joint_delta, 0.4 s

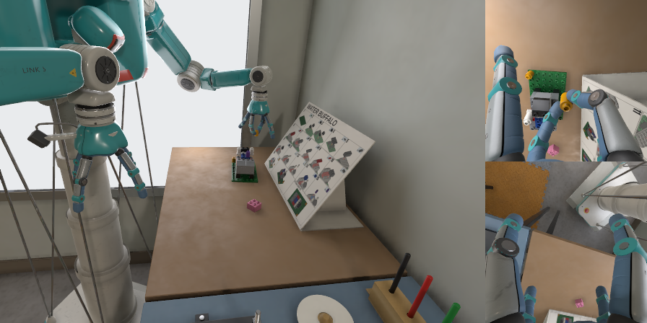R joints 46 53 -71 134 59 -89 -3, 272 -200 203, 0 1 -100, 0 100 1, 126, tips 0 -73 123, 72 0 123, 0 72 123, -72 0 123. L joints 15 36 -5 90 37 -101 -105, 419 435 137, 1 0 -100, 39 92 0, 10, tips 0 10 123, 82 0 119, 0 -13 123, -75 0 122. Torso joints 616. Base. Camera 624 -567 478, -22 88 -42, 96 27 6

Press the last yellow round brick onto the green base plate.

L501515404454524600273490t500487492i502500499m500522486r500500500 B500500500
